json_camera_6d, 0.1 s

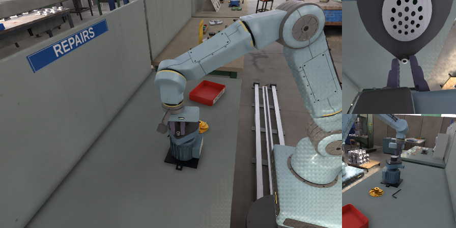R 13 54 690, 6 80 60, 99 3 -13, 20. Camera 648, -6 -79 -61
{"arm": {"position": [0.013, 0.054, 0.690], "rotation": [0.123, -0.601, 0.790, 0.991, 0.027, -0.133], "gripper": 0.020}}

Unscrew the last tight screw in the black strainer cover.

{"arm": {"position": [0.014, 0.052, 0.693], "rotation": [0.559, -0.521, 0.645, 0.827, 0.300, -0.475], "gripper": 0.020}}
